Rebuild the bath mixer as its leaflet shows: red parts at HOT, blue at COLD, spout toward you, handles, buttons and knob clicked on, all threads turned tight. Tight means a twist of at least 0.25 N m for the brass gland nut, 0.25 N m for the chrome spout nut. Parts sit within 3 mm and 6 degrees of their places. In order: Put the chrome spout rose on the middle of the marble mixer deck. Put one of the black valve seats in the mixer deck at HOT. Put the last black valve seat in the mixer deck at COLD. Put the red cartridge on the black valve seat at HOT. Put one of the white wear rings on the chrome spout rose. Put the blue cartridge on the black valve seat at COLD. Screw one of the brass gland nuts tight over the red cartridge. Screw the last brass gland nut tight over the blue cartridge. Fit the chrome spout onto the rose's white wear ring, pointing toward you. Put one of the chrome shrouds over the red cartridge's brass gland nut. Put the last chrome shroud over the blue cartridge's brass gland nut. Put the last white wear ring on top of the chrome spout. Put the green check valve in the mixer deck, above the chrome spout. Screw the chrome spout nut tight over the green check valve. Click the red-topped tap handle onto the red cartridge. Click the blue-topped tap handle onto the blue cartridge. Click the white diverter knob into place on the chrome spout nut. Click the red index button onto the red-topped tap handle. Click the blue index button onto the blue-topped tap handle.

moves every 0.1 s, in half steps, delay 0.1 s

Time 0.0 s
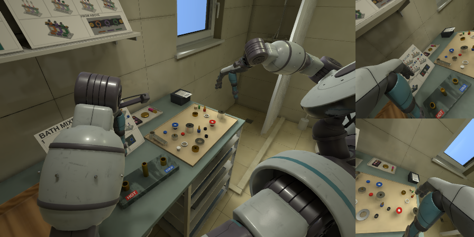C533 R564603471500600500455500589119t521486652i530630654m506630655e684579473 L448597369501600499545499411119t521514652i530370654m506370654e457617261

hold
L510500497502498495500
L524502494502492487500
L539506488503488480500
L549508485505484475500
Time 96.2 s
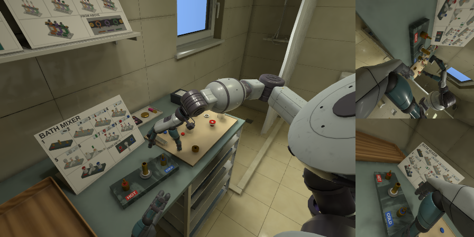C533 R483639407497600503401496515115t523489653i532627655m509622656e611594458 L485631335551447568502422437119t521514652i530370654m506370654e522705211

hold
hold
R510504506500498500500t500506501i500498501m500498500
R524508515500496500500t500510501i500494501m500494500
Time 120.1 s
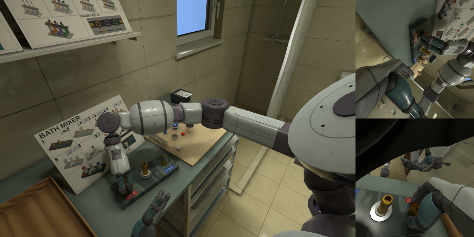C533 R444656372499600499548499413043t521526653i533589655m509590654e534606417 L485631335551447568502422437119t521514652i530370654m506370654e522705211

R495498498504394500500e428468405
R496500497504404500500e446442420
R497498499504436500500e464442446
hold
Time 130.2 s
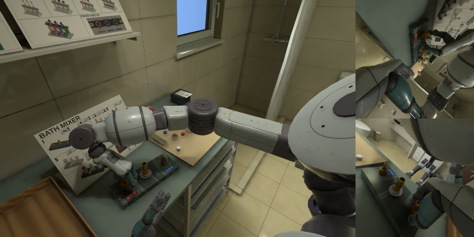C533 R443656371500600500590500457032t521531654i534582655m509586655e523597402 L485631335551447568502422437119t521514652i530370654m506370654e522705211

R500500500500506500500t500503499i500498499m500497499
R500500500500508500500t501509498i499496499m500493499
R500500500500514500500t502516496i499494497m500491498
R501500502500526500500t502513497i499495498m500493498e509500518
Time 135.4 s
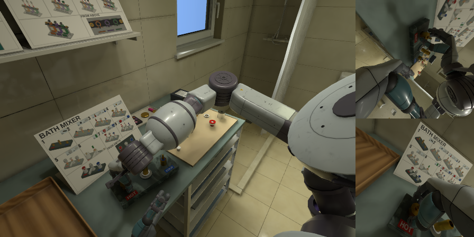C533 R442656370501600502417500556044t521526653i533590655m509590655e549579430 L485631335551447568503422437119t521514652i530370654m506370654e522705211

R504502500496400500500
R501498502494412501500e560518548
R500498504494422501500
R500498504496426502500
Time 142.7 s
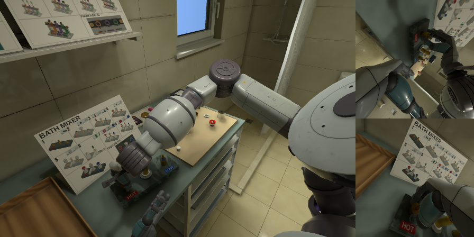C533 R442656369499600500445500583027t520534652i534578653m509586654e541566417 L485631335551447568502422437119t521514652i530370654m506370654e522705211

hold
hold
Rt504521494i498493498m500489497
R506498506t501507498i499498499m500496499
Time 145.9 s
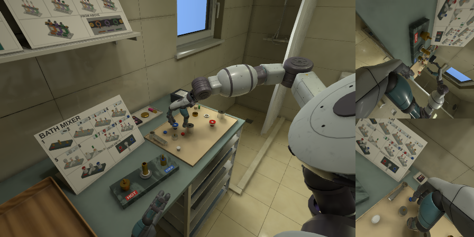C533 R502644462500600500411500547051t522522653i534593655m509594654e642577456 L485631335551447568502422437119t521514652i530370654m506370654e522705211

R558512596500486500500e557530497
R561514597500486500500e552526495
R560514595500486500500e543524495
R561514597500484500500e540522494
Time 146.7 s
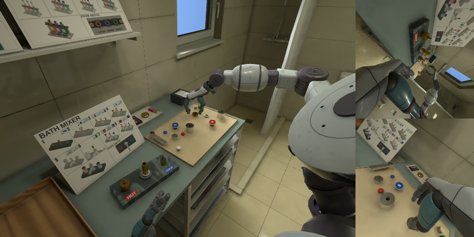C533 R529650503500600500403500525051t522522653i534593655m509594654e658588454 L485631335551447568502422437119t521514652i530370654m506370654e522705211

R543510572500490500500e502506499
R535508556502490499500
R523504538
R514502522500496500500
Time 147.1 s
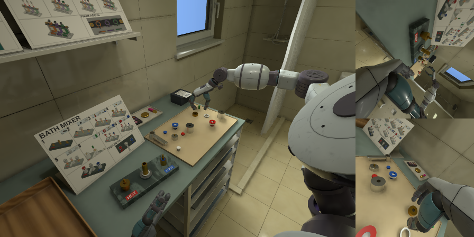C533 R536651514500600500402500519051t522522653i534593655m509594654e658589454 L485631335551447568502422437119t521514652i530370654m506370654e522705211

R507502510
hold
hold
hold
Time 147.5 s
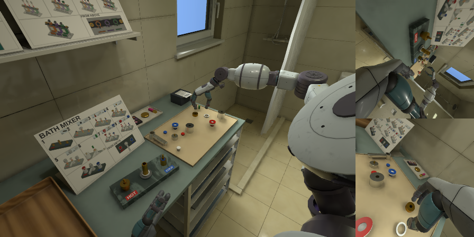C533 R538652516500600500402500518051t522522653i534593655m509594654e658590454 L485631335551447568502422437119t521514652i530370654m506370654e522705212

hold
R492508502t500501500m500499500
R481518503
R467536506
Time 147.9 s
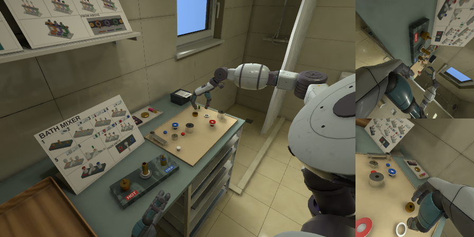C533 R536653516500600500402500518050t522523653i534593655m509593654e657590455 L485631335551447568502422437119t521514652i530370654m506370654e522705212

R459546508
R465550507
R480546504
R492536502e489502501
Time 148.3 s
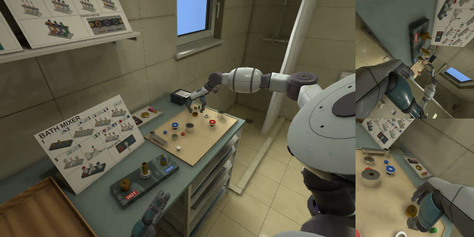C533 R529663518500600499402500518050t522523653i534593655m509593654e649593457 L485631335551447568502422437119t521514652i530370654m506370654e522705212

R498522501e496500500 Le501500502
R500510500
hold
hold
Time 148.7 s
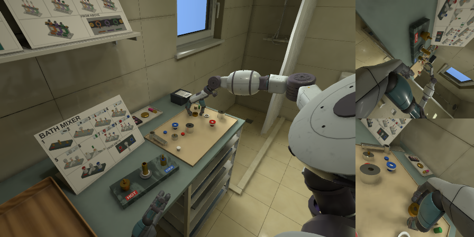C533 R529666518500600500402500518050t522523653i534593655m509593654e649593457 L485631335551447568502422437119t521514652i530370654m506370654e522705212

hold
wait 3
R501502502
hold
hold
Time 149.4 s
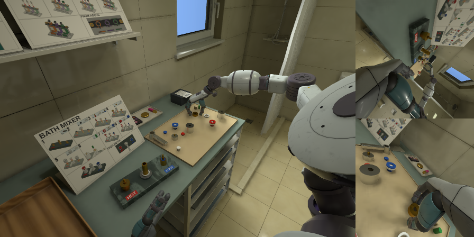C533 R529666518500600500402500518050t522523653i534593655m509593654e649593457 L485631335551447568502422437119t521514652i530370654m506370654e522705212

hold
Rt500503500i500496500m500497500
Rt500505500i500494500m500495500
hold
Rt499504500i500494500m500495500
Rt499503500i500494500m500495500
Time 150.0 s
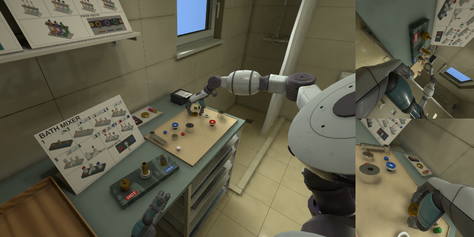C533 R529666518500600500402500518040t522527653i534587655m509588654e649593457 L485631335551447568502422437119t521514652i530370654m506370654e522705212

Rt500503500i500494500
Rt500504500i499497500m500495500
Rt500499500i499500500m500495500
Rt500501500i499498500m501500500
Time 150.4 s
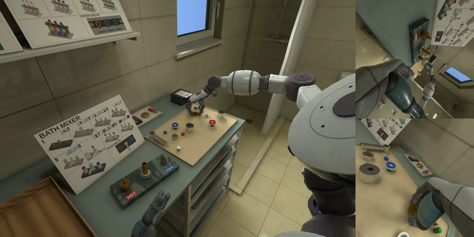C533 R529666518500600500402500518033t521529653i534583655m509584655e649593457 L485631335551447568502422437119t521514652i530370654m506370654e522705212

R500500500t500505499i500495499m500499499
Rt501511498i500494498m500498498
Rt501509499i500495499
Rt501509498i499495499m500496499
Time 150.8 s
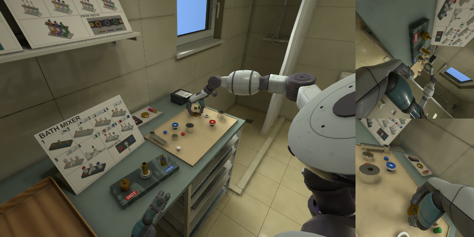C533 R529666518500600500402500518032t521530653i534581655m509583654e649593457 L485631335551447568502422437119t521514652i530370654m506370654e522705212

hold
hold
R500490500t501509498
R500478500
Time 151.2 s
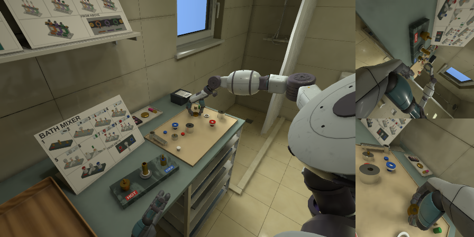C533 R529666518500600500402500518031t521530653i534581655m509583654e649593457 L485631335551447568502422437119t521514652i530370654m506370654e522705212

R498458496t501509499
R495442487i499495499
R485440463t501510499
R474452435t501510498m500496499e509472495 Le501500502
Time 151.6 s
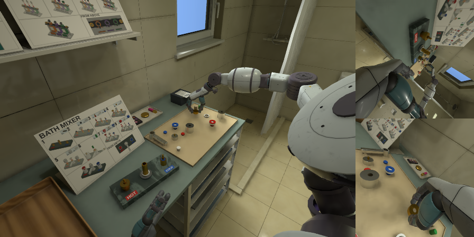C533 R529657516499600500402499518031t521531653i533581655m509583654e651590456 L485631335551447568502422437119t521514652i530370654m506370654e522705212

R464468412i500494498e507474496
R457478398t501511497i499493498m500495498e501476497
R456486392e499484498
R456486392500498500500e495480498
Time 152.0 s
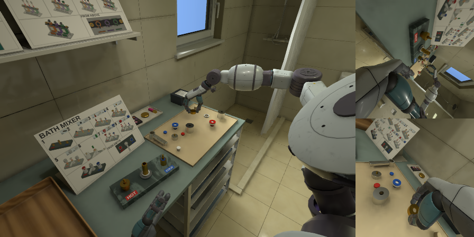C533 R521651498500600500402500518030t521531653i534580655m509583654e651585456 L485631335551447568502422437119t521514652i530370654m506370654e522705212

R458486391e487482500
R456484392e482480501
R455484390e471478502
R456486392e467478502
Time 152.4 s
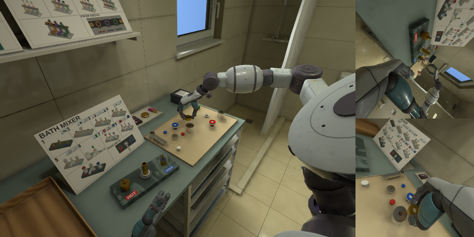C533 R511648476500600501401500517030t521531653i533580655m509582654e648581456 L485631335551447568502422437119t521514652i530370654m506370654e522705212

R456486392e462478502
R456486392497498499500e458478502
R456484392e453472500
R456486392500498500500e450472500
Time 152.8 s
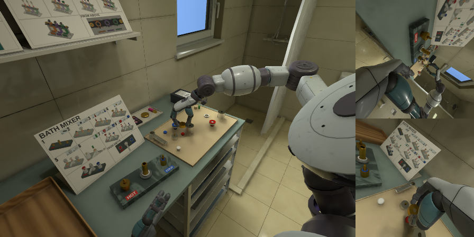C533 R502645454500600500401500516030t521531653i533580655m509582654e640576456 L485631335551447568502422437119t521514652i530370654m506370654e522705212

R456486392e440474498
R456486392e435474497
R456486392e431470494
R456486392498498501500e429466490
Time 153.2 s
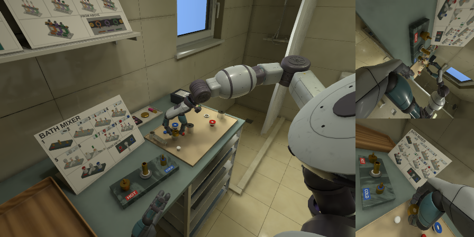C533 R493642432500600500401500516030t521531653i533580655m509582654e627570456 L485631335551447568502422437119t521514652i530370654m506370654e522705212

R457484394
R460486399
R466488416
R473494433e445482486
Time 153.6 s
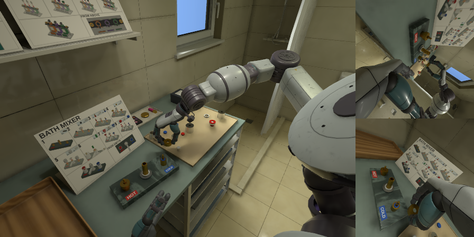C533 R484639411500600500401500515030t521531653i533580655m509582654e612565453 L485631335551447568502422437119t521514652i530370654m506370654e522705212

R482506458
R489518476
R497522490
R501520497
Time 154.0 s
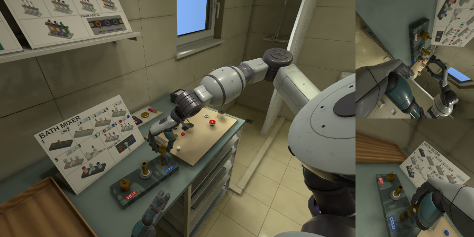C533 R480641403500600500401500515030t521531653i533580655m509582654e606565452 L485631335551447568502422437119t521514652i530370654m506370654e522705212

R500512500
hold
R500500500
hold
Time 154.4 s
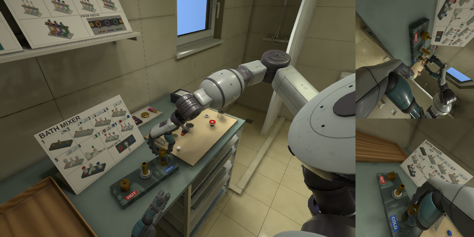C533 R480643403500600500401500515030t521531653i533580655m509582654e606566453 L485631335551447568502422437119t521514652i530370654m506370654e522705212

hold
R498506501501500497500
R496516500499500494500
R496526500
R498532501e491508500
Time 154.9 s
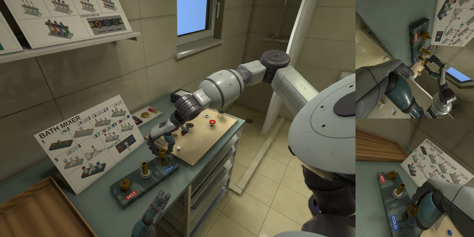C533 R480645403502600499401502515030t521531653i533580655m509582654e604567453 L485631335551447568502422437119t521514652i530370654m506370654e522705212

R502526499
R502516499
hold
R500504500
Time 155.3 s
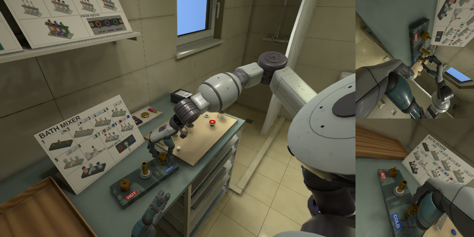C533 R480650403503600499401503515030t521531653i533580655m509582654e603568453 L485631335551447568502422437119t521514652i530370654m506370654e522705212

hold
hold
hold
Rt502512498i500494498m499496499
R499502498
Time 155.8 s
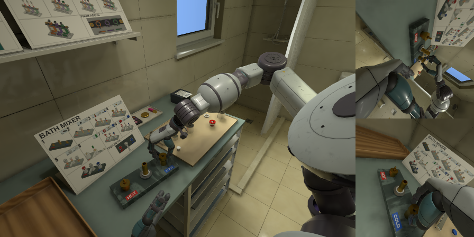C533 R480650403503600499401503515030t521531653i533580655m509582654e603568453 L485631335551447568502422437119t521514652i530370654m506370654e522705212

R499506498
R500510500
R500512500
R502514499
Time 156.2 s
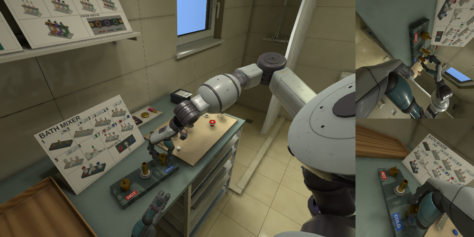C533 R480651403502600499401502515029t522532653i534579654m508583654e603569453 L485631335551447568502422437119t521514652i530370654m506370654e522705212

R500518500
R501520502
R501520502
hold
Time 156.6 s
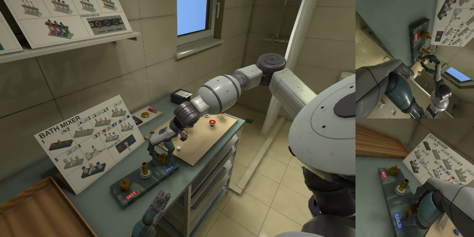C533 R480653402502600499401503515029t523532653i534579654m508584654e603570453 L485631335551447568502422437119t521514652i530370654m506370654e522705212

Rt499510498i499497500m500494498
hold
hold
R500500500
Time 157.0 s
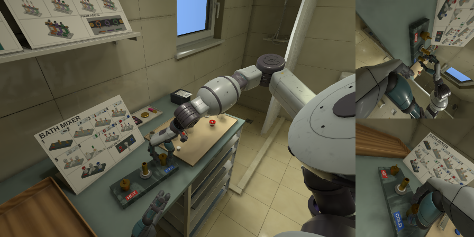C533 R480654403502600499401503515029t523532653i534578654m508584654e603570453 L485631335551447568502422437119t521514652i530370654m506370654e522705212

R501496502
R501496502495500503500
R501494502490500507500
R504496503488500511500
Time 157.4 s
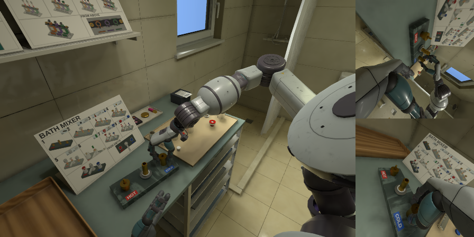C533 R480653403500600496401501515029t523532653i534578654m508584654e605572454 L485631335551447568502422437119t521514652i530370654m506370654e522705212

R504496503488500511500
R504498503488500511500t498510498m501493498e526516506
R501498502489500508500
hold
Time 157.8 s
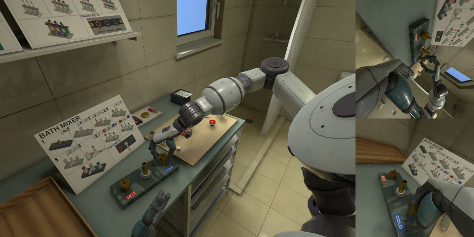C533 R480652403493599488401495515029t522532653i534578654m509584655e611575456 L485631335551447568502422437119t521514652i530370654m506370654e522705212

R500500500496500502500
hold
hold
hold
R500498496505500497500
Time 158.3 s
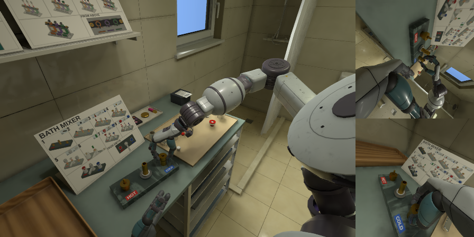C533 R480652403492599486401494515029t521532653i534578654m509584655e611576456 L485631335551447568502422437119t521514652i530370654m506370654e522705212

R501496493511500494500
R500496491511500494500
hold
hold
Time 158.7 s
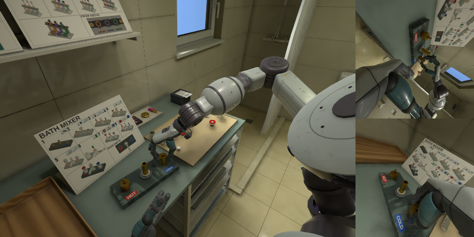C533 R480652401495600492401496515029t521532653i534578654m509584655e608573455 L485631335551447568502422437119t521514652i530370654m506370654e522705212

hold
hold
hold
R501500502
R500502504
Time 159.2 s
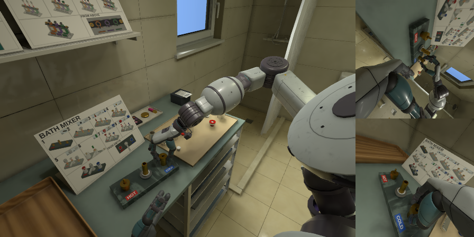C533 R480652402495600492401496515029t521532653i534578654m509584655e608573455 L485631335551447568502422437119t521514652i530370654m506370654e522705212

hold
hold
hold
Rt501510498m499492497
hold
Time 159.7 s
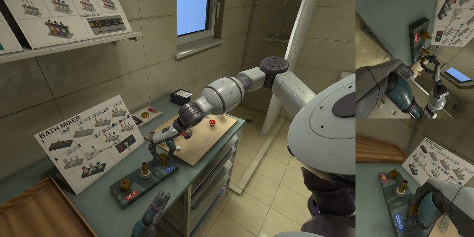C533 R480652402495600492401496515029t521532653i534578654m509584655e609574455 L485631335551447568502422437119t521514652i530370654m506370654e522705212

hold
R499500498
R501502497
R501504497
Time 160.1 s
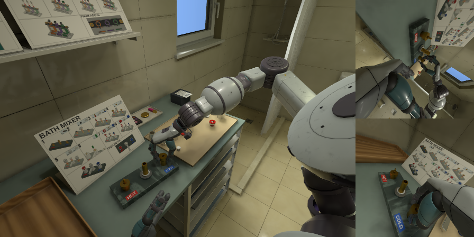C533 R480652402495600492401496515029t522532653i534578654m508584654e608574455 L485631335551447568502422437119t521514652i530370654m506370654e522705212

R500504500
R500504500
R500504500
hold
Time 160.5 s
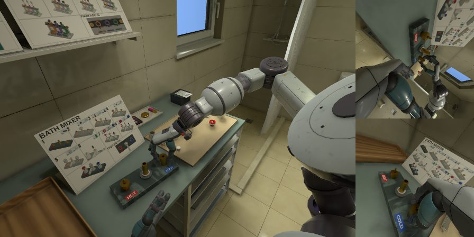C533 R480653402495600492401496515029t522532653i534578654m508584654e608574455 L485631335551447568502422437119t521514652i530370654m506370654e522705212

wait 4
R500502500
hold
R500506500
R500508500
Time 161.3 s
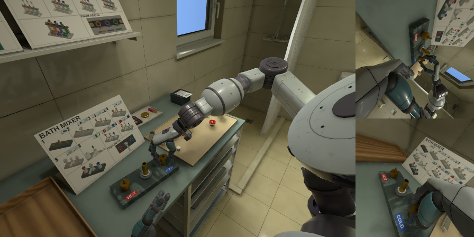C533 R480654402495600492401496515029t522532653i534578654m508584654e608575455 L485631335551447568502422437119t521514652i530370654m506370654e522705212

R500510500t499511497
R498508501
hold
hold
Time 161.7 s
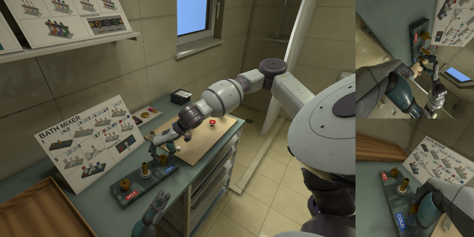C533 R480655402495600492401497515029t522532653i534578654m508584654e608576455 L485631335551447568502422437119t521514652i530370654m506370654e522705212

R501502502
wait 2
R498502501500516500500
R498502501500536500500
R496504502500562500500
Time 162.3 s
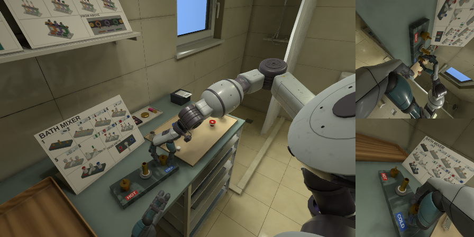C533 R480655402495600492403497522029t522532653i534578654m508584654e607576455 L485631335551447568502422437119t521514652i530370654m506370654e522705212

R496504502500582500500
R495504503502596499500
R495504503504606498500e384492465
R496502505504612498500e370488452
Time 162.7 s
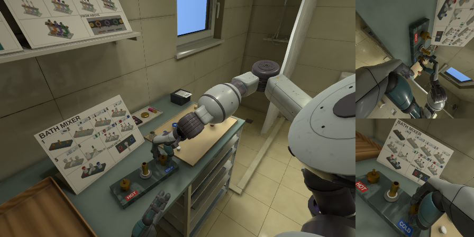C533 R479655402491599495431497572029t522531653i534578654m508584654e591577452 L485631335551447568502422437119t521514652i530370654m506370654e522705212

R497502506504614498500e372498448
R497504506503614496500e377488439
R498504505503612496500e382440420
R498502505504612495500e393406406
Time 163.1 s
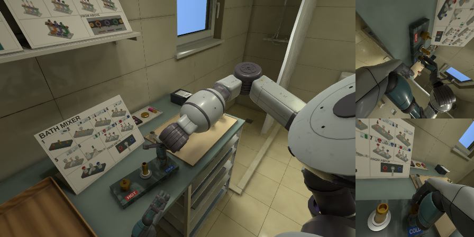C533 R479656404490599502503498600029t521531653i533577654m508583654e568572441 L485631335551447567502422437119t521514652i530370654m506370654e522705212

R501502506504614495500t500511498i499500500e404410402
R501500506503588496500e435448430
R500500504501544497500
hold
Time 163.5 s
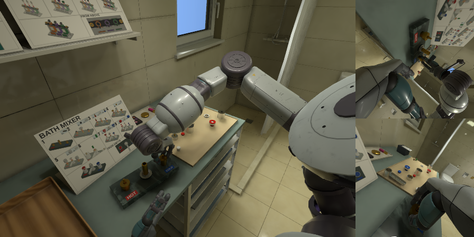C533 R479656405494599509565497576029t520531653i533578654m508583654e555560428 L485631335551447567502422437119t521514652i530370654m506370654e522705212

hold
Ri501499500
R499502503501496497500t501505499m500497499
R499502503499492498500t500499500i499500500m500501500
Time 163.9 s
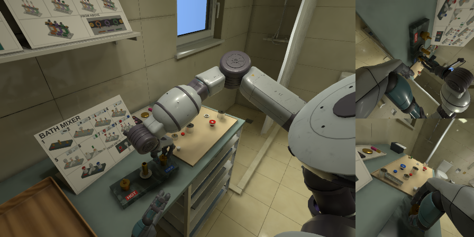C533 R479655405495600509566497575029t520530653i533578654m508583654e554560427 L485631335551447568502422437119t521514652i530370654m506370654e522705212

R499502503500488500500i499501500
R501502502500482500500i499502500m500501500
R499502498500462500500t500500499i500502500m500501500
R499502498500440500500t500499500i500503500m500502500e533476514
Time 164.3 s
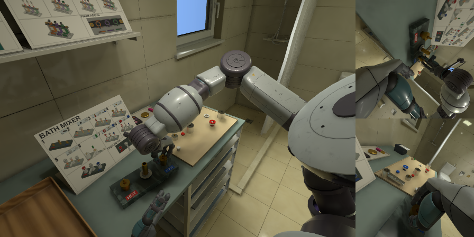C533 R479656405495600508557496582033t520528653i532578654m508584654e556559429 L485631335551447568502422437119t521514652i530370654m506370654e522705212

R501500497500412500500t500495500i500506500m500505500
R502498495499392498500i501510500m500505500e579472542
R503500494497382499500t501496500m501504500e603480556
R504498495497380499500t501500500
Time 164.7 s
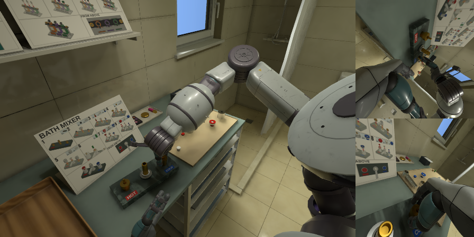C533 R479656404493600504497496600043t520524653i533586654m508589654e570554435 L485631335551447568502422437119t521514652i530370654m506370654e522705212

R507498496497380499500t501502500e627502563
R505498497498382501500e626510557
R505496497498392501500
R505498497498404501500e592518537
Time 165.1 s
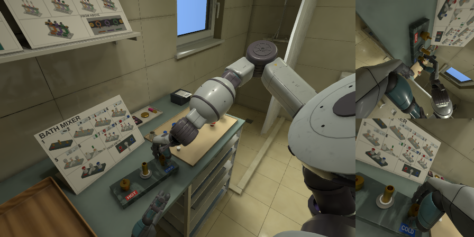C533 R479656403495600498424497565044t521525653i533589654m509590654e593556446 L485631335551447568502422437119t521514652i530370654m506370654e522705212

R504498500496416502500
R503498501496432502500e546496509
R502498504498444501500e524472494
R501498502498450501500
